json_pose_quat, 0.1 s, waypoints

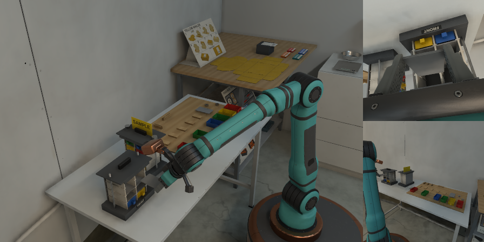R 653 359 161, 52 -25 -82, 43 90 0, 58. Base. Camera 350 1400 1045, 18 -86 -48, -98 -20 -2
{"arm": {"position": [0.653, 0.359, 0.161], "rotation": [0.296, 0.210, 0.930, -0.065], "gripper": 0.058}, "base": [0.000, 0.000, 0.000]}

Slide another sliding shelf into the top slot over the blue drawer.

{"arm": {"position": [0.675, 0.399, 0.166], "rotation": [0.297, 0.182, 0.936, -0.058], "gripper": 0.049}, "base": [-0.001, 0.001, 0.000]}
